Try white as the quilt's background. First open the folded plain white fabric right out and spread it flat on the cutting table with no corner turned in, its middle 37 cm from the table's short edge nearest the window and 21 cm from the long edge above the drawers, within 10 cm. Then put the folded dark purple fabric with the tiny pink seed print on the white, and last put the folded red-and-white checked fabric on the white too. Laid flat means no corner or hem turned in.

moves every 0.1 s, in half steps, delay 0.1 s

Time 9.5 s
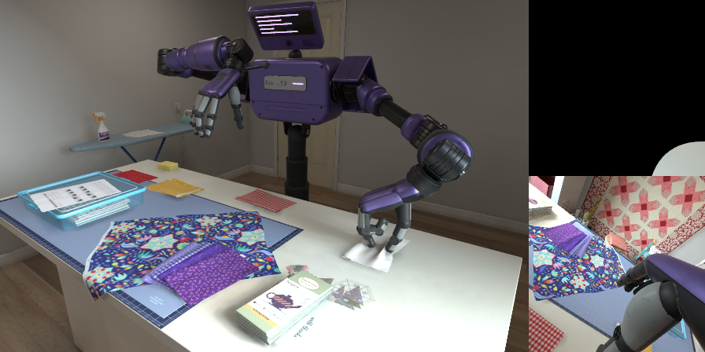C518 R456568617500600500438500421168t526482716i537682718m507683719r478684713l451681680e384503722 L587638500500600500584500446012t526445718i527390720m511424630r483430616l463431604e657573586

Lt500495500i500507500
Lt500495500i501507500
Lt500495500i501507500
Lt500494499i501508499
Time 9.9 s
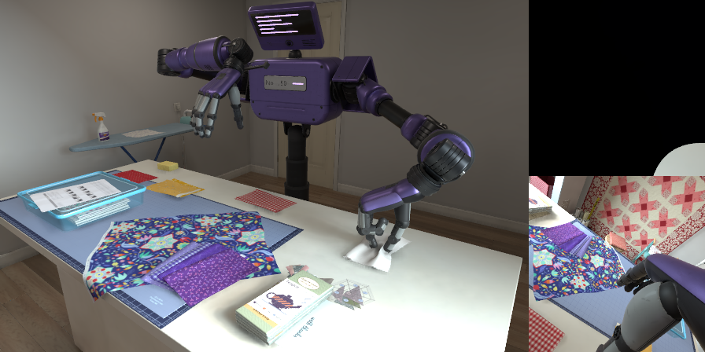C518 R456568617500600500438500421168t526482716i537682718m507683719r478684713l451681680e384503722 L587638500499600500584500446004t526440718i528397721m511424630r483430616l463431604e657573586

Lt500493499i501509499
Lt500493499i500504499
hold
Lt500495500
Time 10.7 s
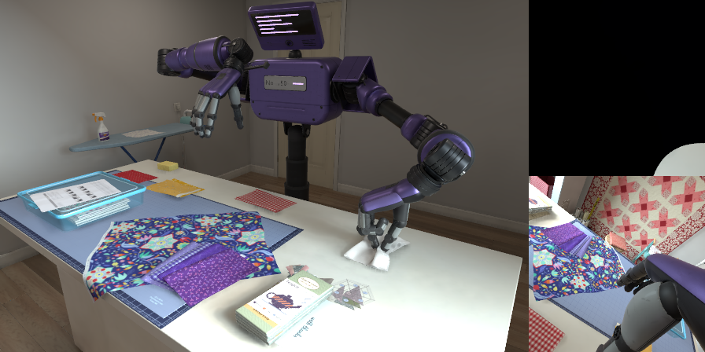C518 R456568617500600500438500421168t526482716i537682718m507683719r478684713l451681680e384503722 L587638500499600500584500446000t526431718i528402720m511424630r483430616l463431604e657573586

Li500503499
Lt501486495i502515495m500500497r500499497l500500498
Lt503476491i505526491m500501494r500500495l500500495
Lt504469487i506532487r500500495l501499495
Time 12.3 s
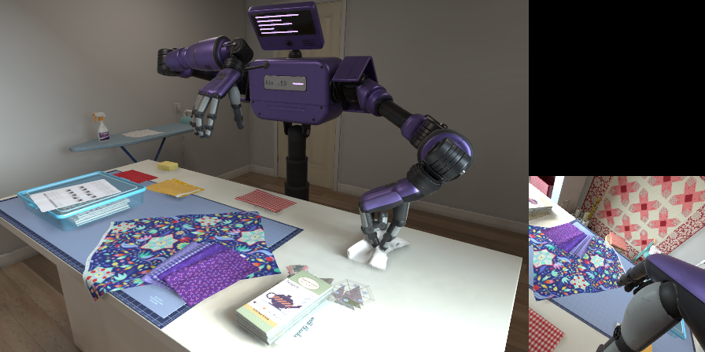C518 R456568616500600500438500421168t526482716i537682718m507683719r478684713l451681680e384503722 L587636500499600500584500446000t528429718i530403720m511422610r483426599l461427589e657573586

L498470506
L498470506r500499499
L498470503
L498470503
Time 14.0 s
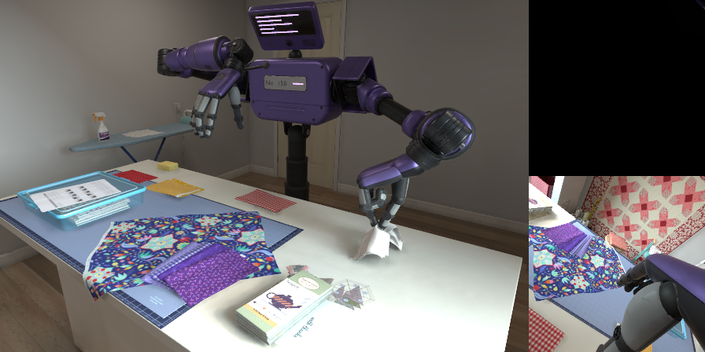C518 R456568616500600500438500421168t526482716i537682718m507683719r478684713l451681680e384503722 L585617501499600500584501445000t528429718i530403720m511421610r482424598l461426589e656567584

L498432506e468458479
L501438503e465458477
L501458503
hold
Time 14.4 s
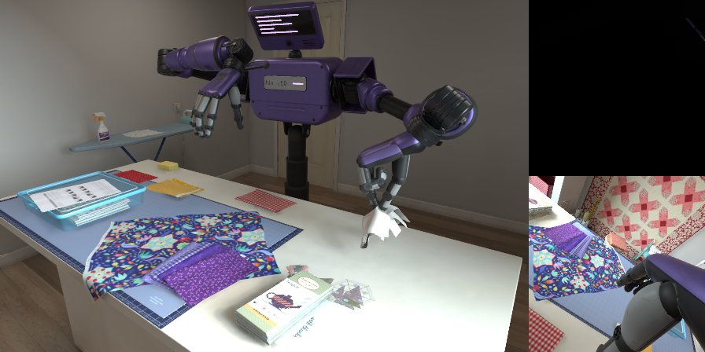C518 R456568616500600500438500421168t526482716i537682718m507683719r478684713l451681680e384503722 L584603502500600500583500445000t528429718i530403720m511421610r482424598l461426589e657559582

hold
hold
hold
hold
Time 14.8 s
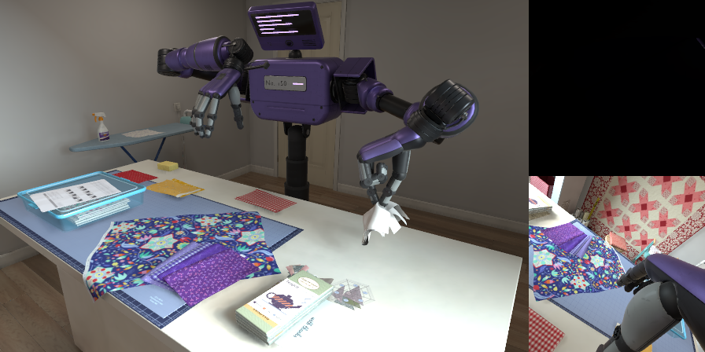C518 R456568616500600500438500421168t526482716i537682718m507683719r478684713l451681680e384503722 L584601502499600500584501445000t528429718i530403720m511421610r482424598l461426589e657559582

hold
L502498504
hold
hold
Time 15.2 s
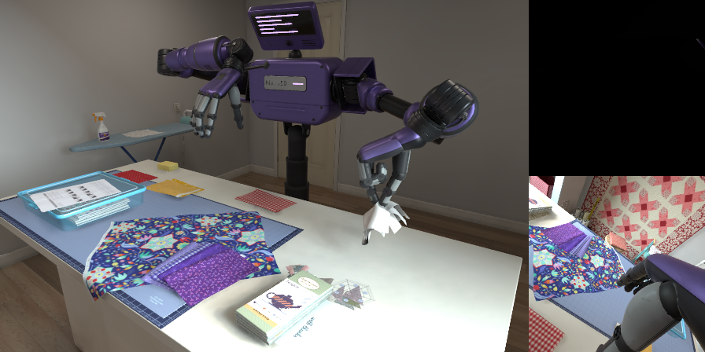C518 R456568617500600500438500421168t526482716i537682718m507683719r478684713l451681680e384503722 L584601502499600500583501445000t528429718i530403720m511421610r482424598l461426589e657559582

hold
hold
hold
hold
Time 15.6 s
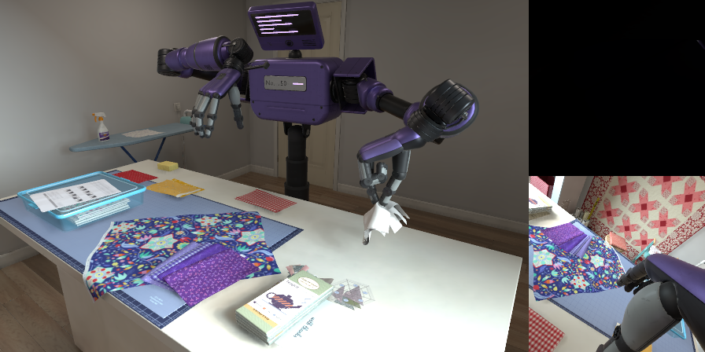C518 R456568617500600500438500421168t526482716i537682718m507683719r478684713l451681680e384503722 L584601502499600500583501445000t528429718i530403720m511421610r482424598l461426589e657559582

hold
hold
hold
hold
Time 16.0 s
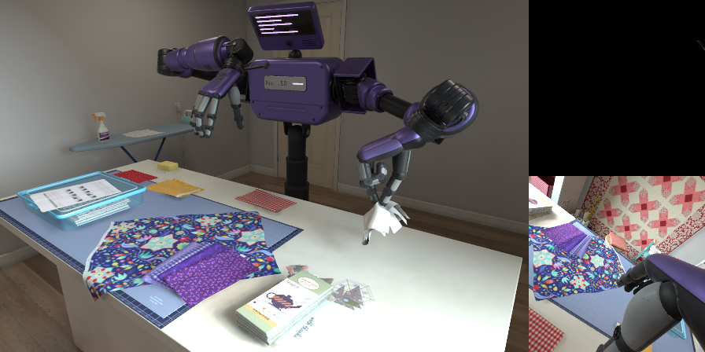C518 R456568617500600500438500421168t526482716i537682718m507683719r478684713l451681680e384503722 L584601502499600500583501445000t528429718i530403720m511421610r482424598l461426589e657559582

hold
hold
hold
hold
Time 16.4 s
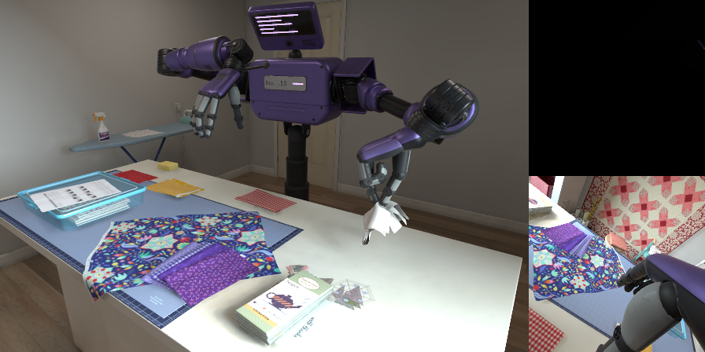C518 R456568617500600500438500421168t526482716i537682718m507683719r478684713l451681680e384503722 L584601502499600500583501445000t528429718i530403720m511421610r482424598l461426589e657559582

L492516512490500486500
L484532521480502475500
L478540526476504470500
L479536525478504471500
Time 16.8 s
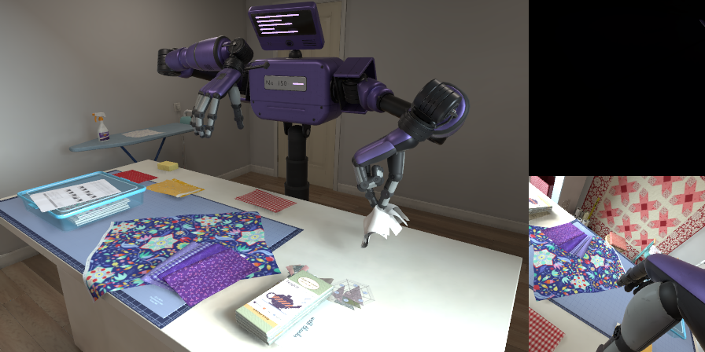C518 R456568616500600500438500421168t526482716i537682718m507683719r478684713l451681680e384503722 L583605504509599494583489445000t528429718i530403720m511421610r482424598l461426589e659560583

L480538523479504474500
L480540523480504475500
L479542525485504483500
L475542527492504490500
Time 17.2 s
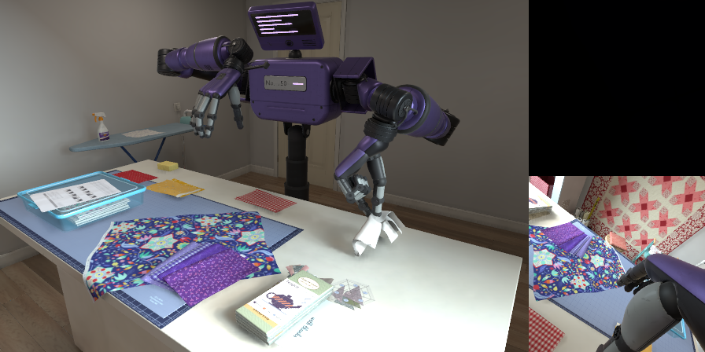C518 R456568617500600500438500421168t526482716i537682718m507683719r478684713l451681680e384503722 L580613507531592476575461447000t528428718i530403720m511421610r482424598l461426589e659561584

L473544527500502500500
L469546530505500508500
L467544529508500513500e473526497
L466538530511500517500
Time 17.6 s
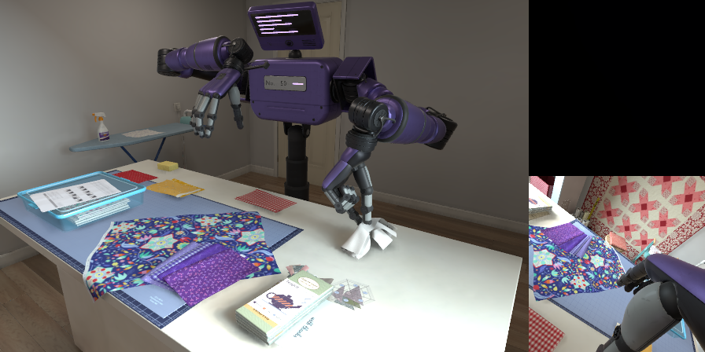C518 R456568617500600500438500421168t526482716i537682718m507683719r478684713l451681680e384503722 L574623512535590473573456448000t528428718i530403720m511421610r482424598l461426589e659566584

L467530529515500521500
L469528530519502526500
L471524526522500529500
L475522524521500526500
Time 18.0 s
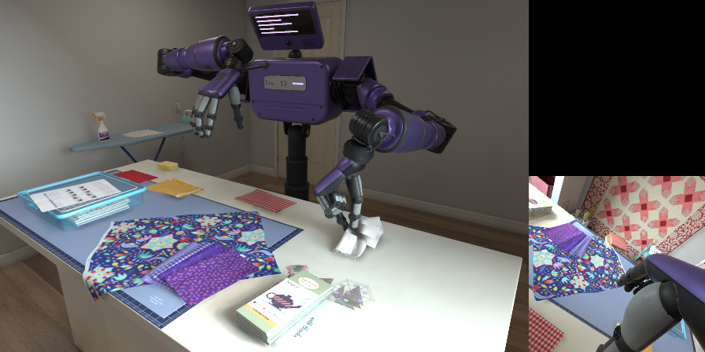C518 R456568617500600500438500421168t526482716i537682718m507683719r478684713l451681680e384503722 L565631519523596482577471444000t528428718i530403720m511421610r482424598l461426589e659570586

L485512516512500518500
hold
hold
hold
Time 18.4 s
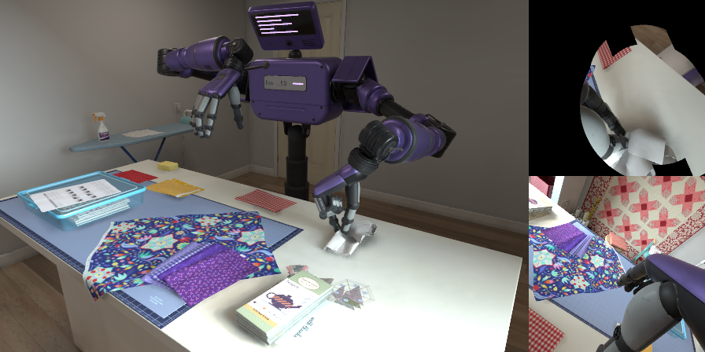C518 R456568616500600500438500421168t526482716i537682718m507683719r478684713l451681680e384503722 L561634522511599491580486441000t528428718i530403720m511421610r482424598l461426589e660573587

hold
L502500501
L503500499
L502498501
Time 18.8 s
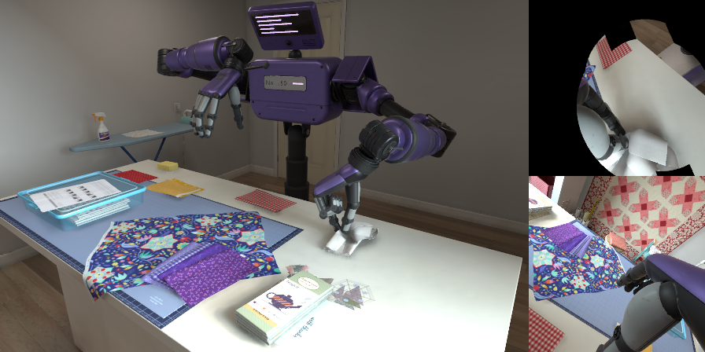C518 R456568616500600500438500421168t526482716i537682718m507683719r478684713l451681680e384503722 L561634522510599491580486441000t528428718i530403720m511421610r482424598l461426589e660573587

hold
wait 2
Lt502473489i503527489m500500501r500501501l501501501
Lt500492495i500510495m500501503r499500505l502503504
Lt499512499i498490499m500500510r500506510l501502508
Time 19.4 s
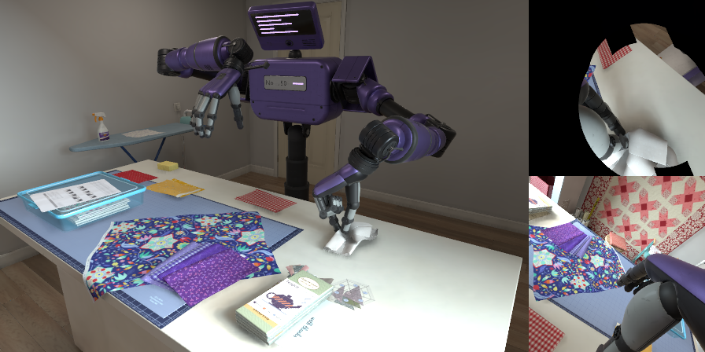C518 R456568617500600500438500421168t526482716i537682718m507683719r478684713l451681680e384503722 L560634522510599491580486441000t528429718i530403720m511421610r482425598l461427589e660573587

Lt499519500i497483500m500502512r500503508l501503508
Lt499522501i497481501r500501505
Lt500511501i498491501m500500504r500500504l500500503
Li499499500m499500504l501500503
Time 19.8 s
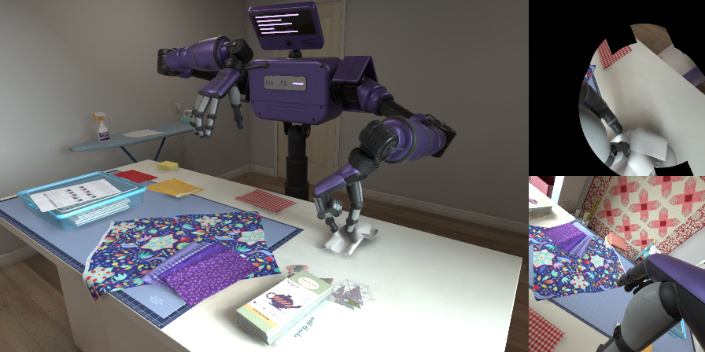C518 R456568617500600500438500421168t526482716i537682718m507683719r478684713l451681680e384503722 L560634522510599491580486441014t526446717i527389719m511423622r482429608l462431598e660573587

Lt500499500m499500504r500500504l501500503
Lm499500504r500500504l501500503
Lm500500504l501500503
Lr500501503l501501502
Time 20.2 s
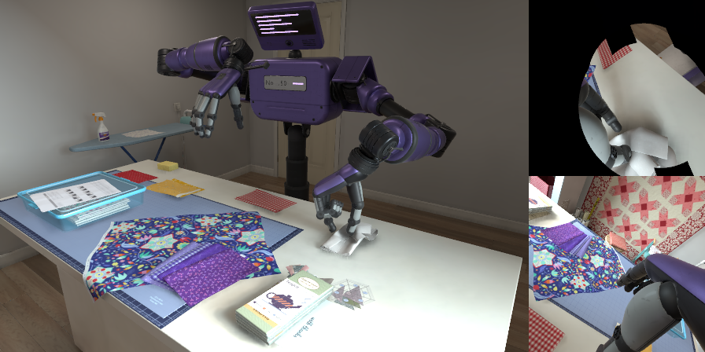C518 R456568617500600500438500421168t526482716i537682718m507683719r478684713l451681680e384503722 L560634522510599491580486441018t526449717i527386719m511424626r483429613l462431602e660573587

Ll501501502
Lm500500501
L501482503
L499452504
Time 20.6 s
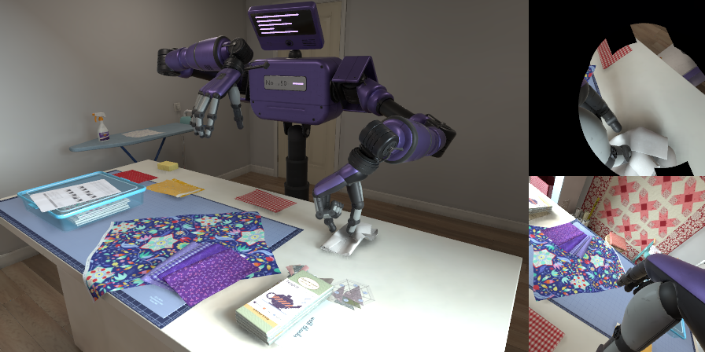C518 R456568617500600500438500421168t526482716i537682718m507683719r478684713l451681680e384503722 L561634522511599491580486441017t526449717i527387719m511424629r483430616l463432604e660573587

L497428508
R502498504 L497422512i500501500
L494420517
L492414526e464478479
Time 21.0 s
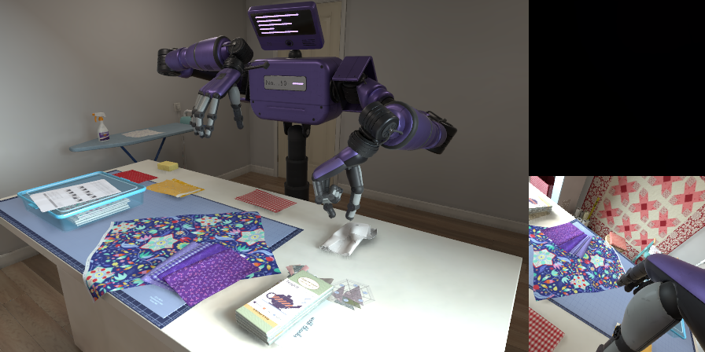C518 R456568617500600500438500421168t526482716i537682718m507683719r478684713l451681680e384503722 L560620524510599491580486442017t526449717i527387719m511424629r483430616l463432605e660570586

L490408534503500499500e464476479
L491404539m499499501
L494426532
L497464515i501500500
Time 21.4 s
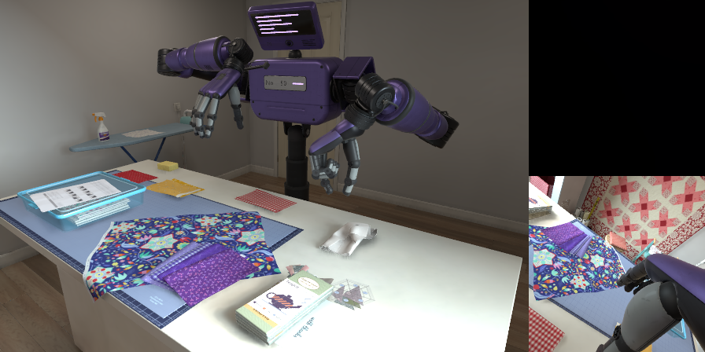C518 R456568617500600500438500421168t526482716i537682718m507683719r478684713l451681680e384503722 L557600531510599490580486441017t526449717i527387719m511424630r483430616l463432605e659564584

Lm499500500
hold
Lm499500500
Lm499500500
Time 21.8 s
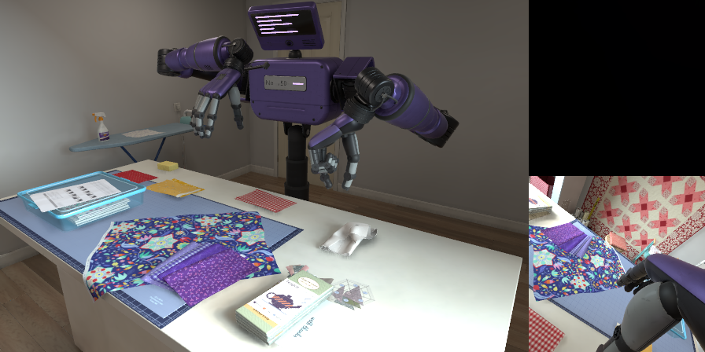C518 R456568616500600500438500421168t526482716i537682718m507683719r478684713l451681680e384503722 L557598531510599492580487441017t526449717i528387719m510424630r483430616l463432605e659563584

Li500501500
L501498503i501500500m498500500
Li501500500
Li501500500m498500500
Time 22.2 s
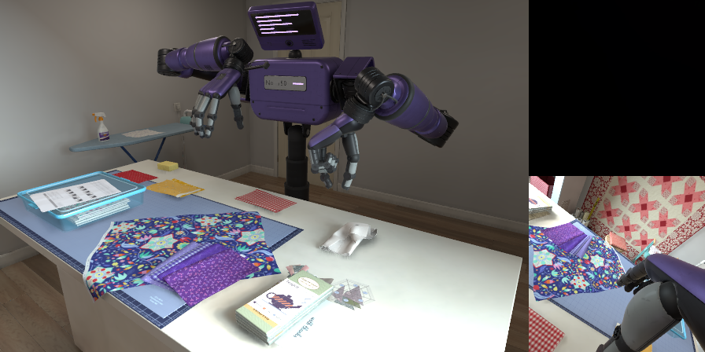C518 R456568616500600500438500421168t526482716i537682718m507683719r478684713l451681680e384503722 L557598532510599492580487441017t526449717i529388719m509424630r483430616l463432605e659563584

Li502500500m498500500
Lm498500500
L503500502499496502500t500502500i500497500m498500500
L512504496499484504500i500496500
L524510492501472510500m498501500
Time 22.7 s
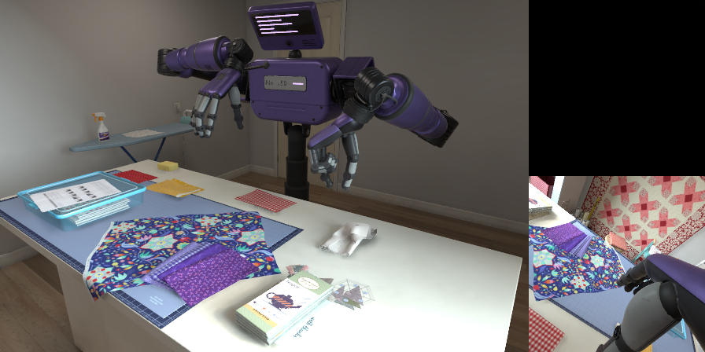C518 R456568616500600500438500421168t526482716i537682718m507683719r478684713l451681680e384503722 L557598532510599492580487442017t526449717i532388719m506423630r483430616l463432605e659563584

L532512487500466514500i500498500
L534514489500464514500i501499500m497501499
L531512489498464513500
L531512489498464513500i501498500
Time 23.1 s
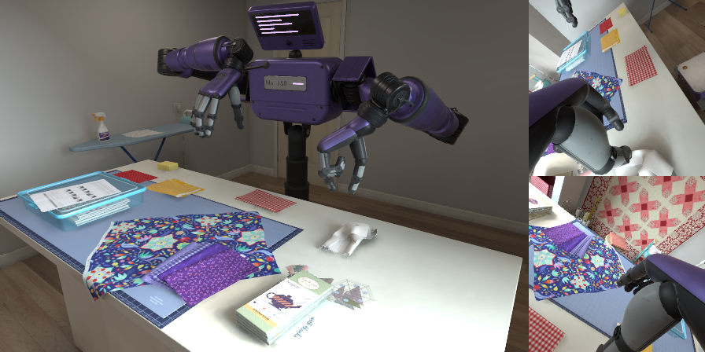C518 R456568616500600500438500421168t526482716i537682718m507683719r478684713l451681680e384503722 L562601529506600494592492463019t526451717i534386719m505424631r483430616l463432605e673562591

L531512489498464513500m498500500
L534514489500466514500i500499500
L533514490499466516500
L533514490497464515500
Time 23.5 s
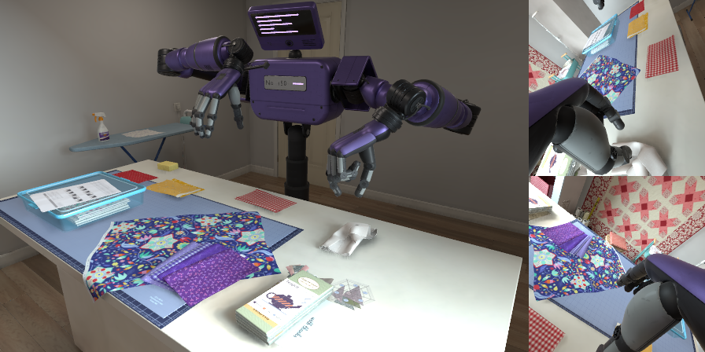C518 R456568617500600500438500421168t526482716i537682718m507683719r478684713l451681680e384503722 L567604527499600494599500489020t526451717i536385719m503424630r483430616l463432605e689555600

L533512490498464513500
L534512491498466513500
L534514491498466513500
L534514491497464515500
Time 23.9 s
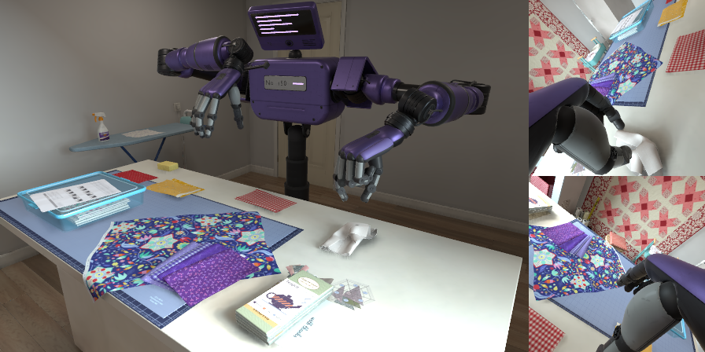C518 R456568617500600500438500421168t526482716i537682718m507683719r478684713l451681680e384503722 L572608524492599492598509515020t526451717i536385719m503424630r483430616l463432605e703537611

L532512492496464514500e516456523
L530510494497466512500e509472515
L529512493497466512500e503476509
L529516493498466511500
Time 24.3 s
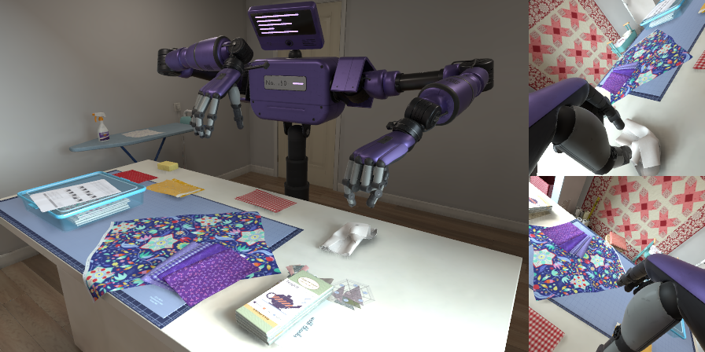C518 R456568617500600500438500421168t526482716i537682718m507683719r478684713l451681680e384503722 L577611521486598488589518541020t526451717i536385719m503424630r483430616l463432605e709518621

L525512495499472509500
L521508497498478506500
L518506498498480506500e491510485
L512504500499488504500
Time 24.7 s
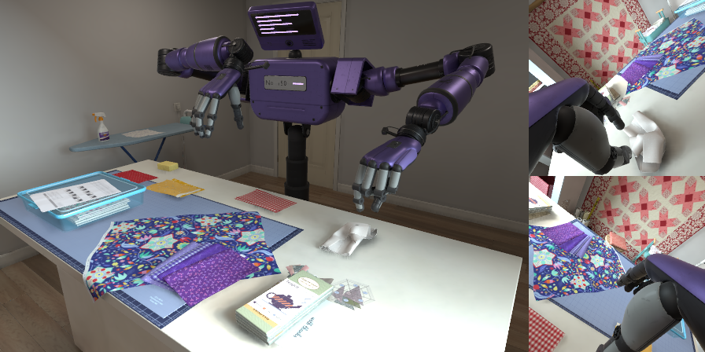C518 R456568617500600500438500421168t526482716i537682718m507683719r478684713l451681680e384503722 L582614518481597484576525560020t526451717i536385719m503424630r483430616l463432605e709506625

hold
L501498503499500497500
hold
L501498503
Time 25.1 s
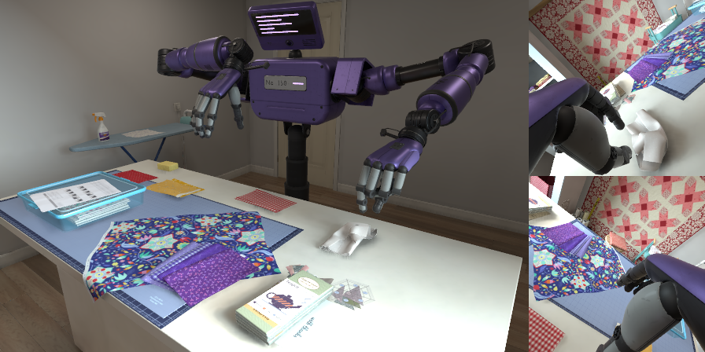C518 R456568617500600500438500421168t526482716i537682718m507683719r478684713l451681680e384503722 L583614518480596483572526565020t526451717i536385719m503424630r483430616l463432605e709504626

hold
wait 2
L503500502
hold
hold
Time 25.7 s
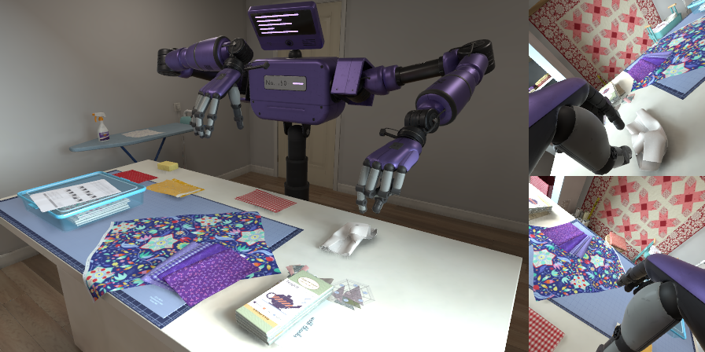C518 R456568617500600500438500421168t526482716i537682718m507683719r478684713l451681680e384503722 L583614518481597483572526565020t526451717i536385719m503424630r483430616l463432605e709504626

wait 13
Lr499500500
hold
hold
hold
hold
hold
Lr501500500
hold
hold
hold
hold
hold
hold
hold
hold
hold
hold
Lr499500500
hold
hold
hold
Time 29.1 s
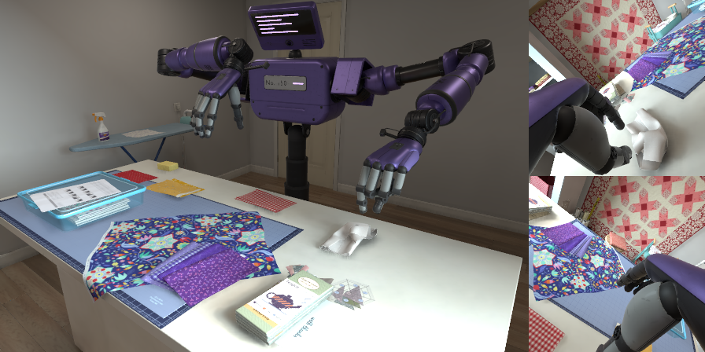C518 R456568617500600500438500421168t526482716i537682718m507683719r478684713l451681680e384503722 L584615518481597483572526565020t526451717i536385719m503424630r483430616l463432605e709504626

hold
hold
Lr501500500
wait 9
L501516503500508500500r499500500e497562472
L501534503500516500500e501586469
L499546504500520500500e500602467
L499548502499520502500
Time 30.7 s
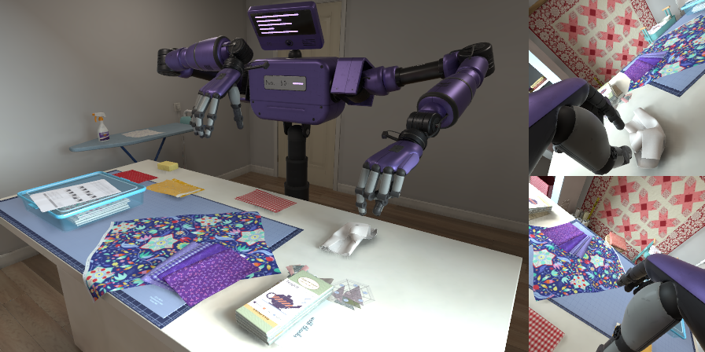C518 R456568617500600500438500421168t526482716i537682718m507683719r478684713l451681680e384503722 L584618518480597484576525560020t526451717i536385719m503424630r482430616l463432605e710509625

L497540501499518502500
L499534504
L502526501
L503526502r501500499
